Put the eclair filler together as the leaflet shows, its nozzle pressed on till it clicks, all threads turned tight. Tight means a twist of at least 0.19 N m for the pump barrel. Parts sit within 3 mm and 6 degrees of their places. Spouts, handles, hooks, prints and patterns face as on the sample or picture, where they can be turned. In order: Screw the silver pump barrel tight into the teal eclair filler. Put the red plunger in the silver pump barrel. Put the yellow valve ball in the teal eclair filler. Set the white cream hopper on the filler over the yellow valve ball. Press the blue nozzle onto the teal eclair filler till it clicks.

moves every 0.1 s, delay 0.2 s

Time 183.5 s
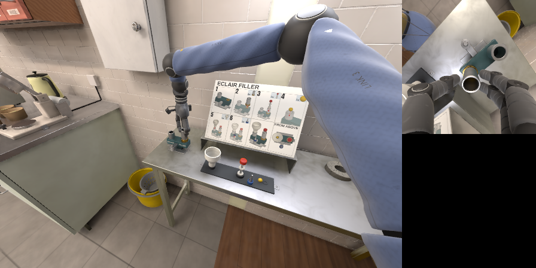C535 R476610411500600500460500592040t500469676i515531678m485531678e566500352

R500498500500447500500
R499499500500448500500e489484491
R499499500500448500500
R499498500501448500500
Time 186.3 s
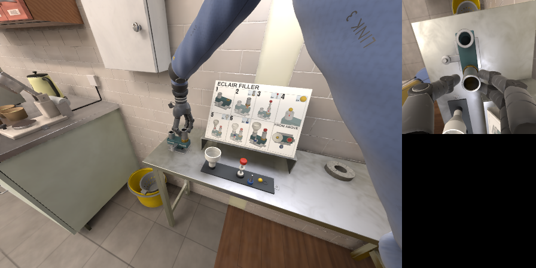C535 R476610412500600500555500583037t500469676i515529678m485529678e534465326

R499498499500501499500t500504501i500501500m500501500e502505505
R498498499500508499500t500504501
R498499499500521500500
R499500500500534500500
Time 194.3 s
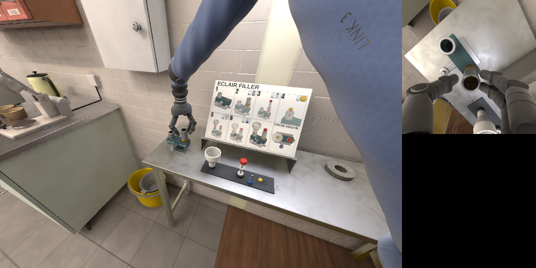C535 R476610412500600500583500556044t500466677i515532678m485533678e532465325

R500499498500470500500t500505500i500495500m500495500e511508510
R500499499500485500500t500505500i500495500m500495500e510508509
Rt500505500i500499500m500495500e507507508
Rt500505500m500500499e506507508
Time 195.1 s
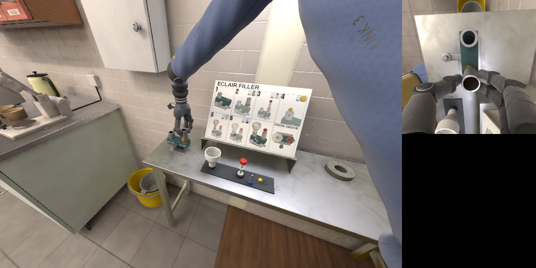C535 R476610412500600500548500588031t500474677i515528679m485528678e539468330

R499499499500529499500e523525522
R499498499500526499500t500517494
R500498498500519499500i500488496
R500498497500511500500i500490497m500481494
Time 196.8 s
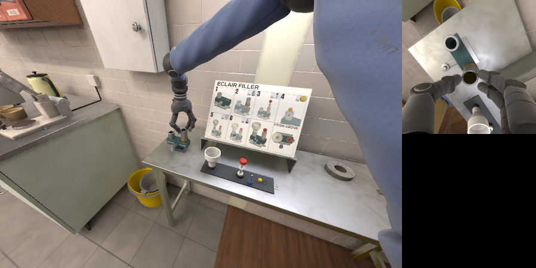C535 R476604411500600501584499555037t500471676i515528678m485532678e552475337

R522488479506515494500i500501501
R523490477507516494500
R524492477507516494500
R523494477507516494500
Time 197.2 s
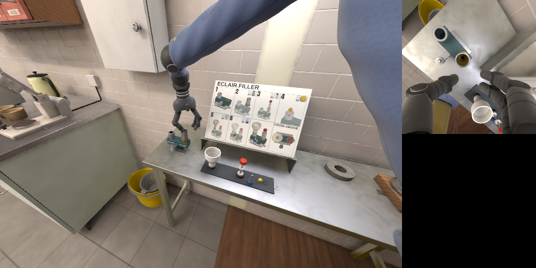C535 R485599404508599508592489537045t500466676i515533678m485533678e557468332

R523495477508516494500
R523496477508516494500
R523497477509516495500
R523498477509515495500
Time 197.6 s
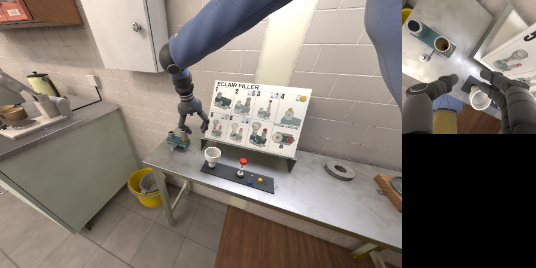C535 R496596395519597516597479513045t500466676i515533678m485533678e561462326

R523500476509515496500e500491491
R523500477510515496500
R523499477511515496500
R523499477511515496500
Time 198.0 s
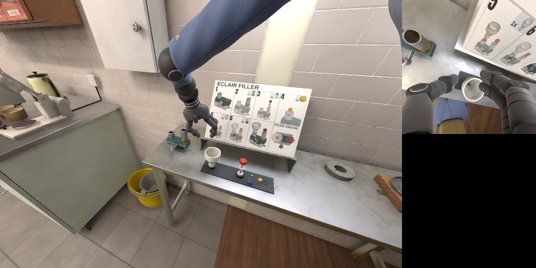C535 R507596386529593524596474487045t500466676i515533678m485533678e563457322

R523500477511515497500
R523501477511514497500
R523502477511514498500
R523503477512514498500e491496495
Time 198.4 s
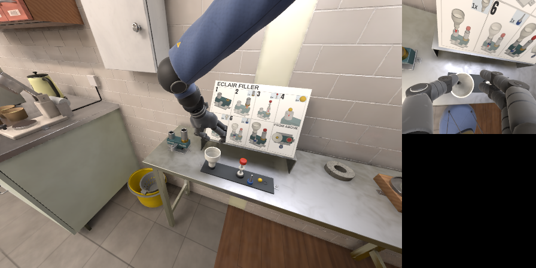C535 R518596377539586532589474462045t500466676i515533678m485533678e564454318

R524504477513513498500
R523506477513513498500e483498497
R523509477513513498500e470493491
R523512477513512499500e463494491
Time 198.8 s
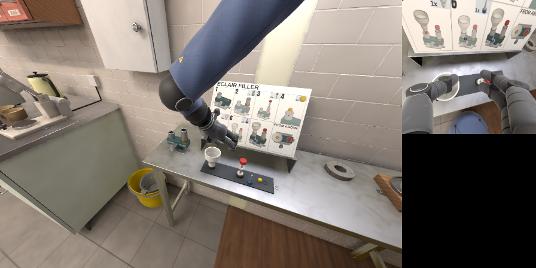C535 R528598368547579539579482442045t500466676i515533678m485533678e561451316

R521514478513511499500e468502500
R519516480512510500500e474511509
R515514486509508500500
R510508491506505500500
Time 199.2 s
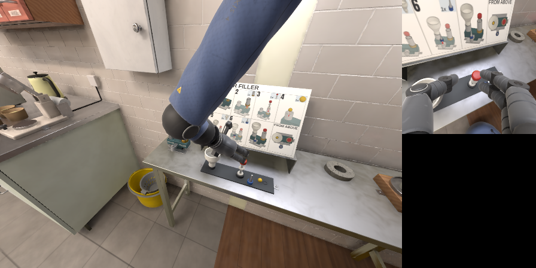C535 R539604359555570545568494427045t500466676i515533678m485533678e548450313

R503503495
R499500497
hold
hold
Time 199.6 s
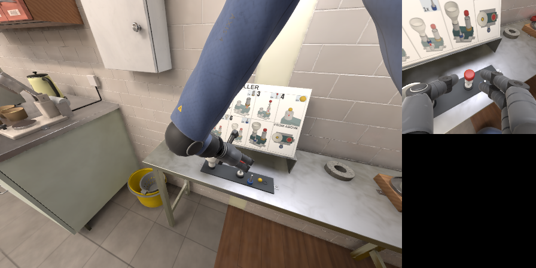C535 R543607356557567547563500423045t500466676i515533678m485533678e542453315

R502503501
R505508503
R508514506
R511517508500501499500
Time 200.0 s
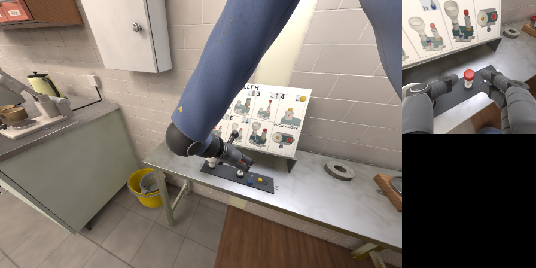C535 R543608357557567547563500423045t500466676i515533678m485533678e542453316

R510515507
R506511505
R503507503
R502505501
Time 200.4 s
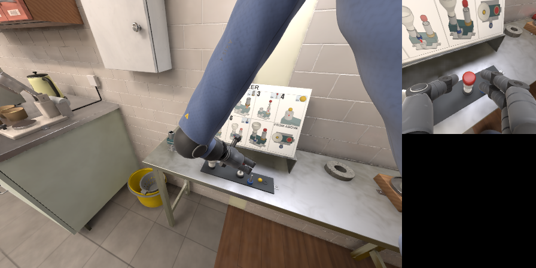C535 R548615360558567546562499422045t500466676i515533678m485533678e543459322

R501502500
hold
hold
hold
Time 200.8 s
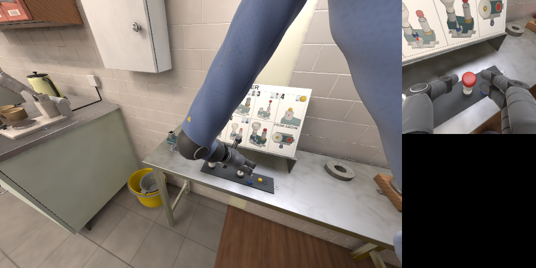C535 R549617361558567546563499422045t500466676i515533678m485533678e543462325

Rt500504500i500495500m500495500
hold
Rt500504500i500495500
Rt500504500i500495500m500495500
Rt500504500i500495500m500495500
Rt500504500i500495500m500495500
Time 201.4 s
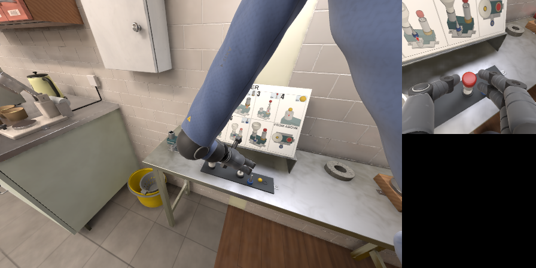C535 R549617361558567546563499422037t500470676i515528678m485529678e543462325

Rt500504500i500495500m500495500
Rt500504500i500495500m500495500
Rt500504500i500495500m500495500
Rt500499500i500499500m500495500
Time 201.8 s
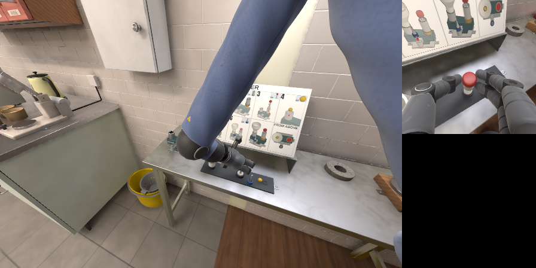C535 R549617361558567546563499422026t500474676i515523678m485523678e543462325

Rm500499500
Rt500510497i500491497m500493498
Rt500522492i500483494m500487495
Rt500524491i500482493m500485494
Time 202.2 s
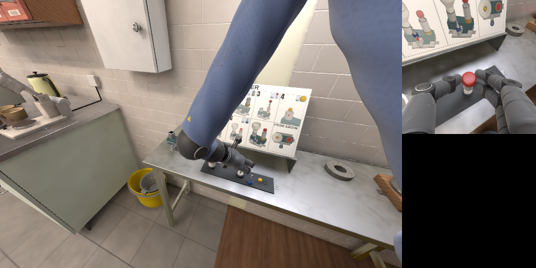C535 R549617361558567546563500422025t500474677i515521678m485520678e543462325

Rt500521491
Rt500523490i500480492m500484493
Rt500525488i500478491m500482492
Rt500526488i500477491m500481492
hold
R499495499e502497497
R499489499e505492493
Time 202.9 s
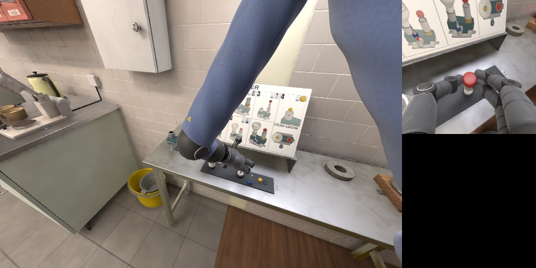C535 R549617361558567547563500422019t500478676i515520678m485518677e543462325

R498481499e510486488
R497473500500499500500e515480482
R491466505499496501500e519476477
R482462511497493502500i500476490m500486494e525474473
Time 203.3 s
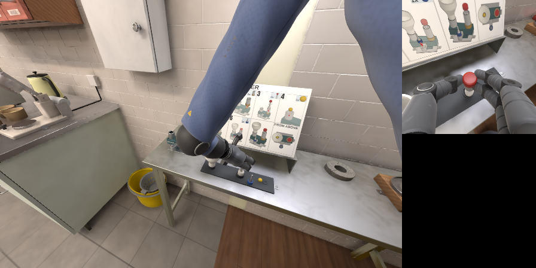C535 R549612361558567547563500422017t500479675i515520678m485515676e545458322

R474461517496490502500
R470463520497488502500
R468464521497487502500
R467466522498487502500e522488483
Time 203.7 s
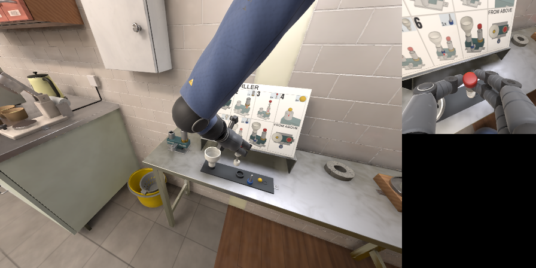C535 R540597367551570550571498430016t500479675i515520678m485515676e554447311

R467468523498486502500e519490485
R465471523498485502500e518493489
R464473524499484502500e517496494
R462477525500483502500e515500499
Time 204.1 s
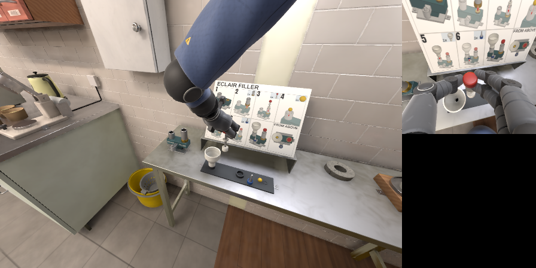C535 R526583377538574556584498446016t500479675i515520678m485515676e562442303

R461482527501483502500e512503504
R460486527501483502500e510506508
R459492527502482501500e507509513
R458497528503481501500e505512517
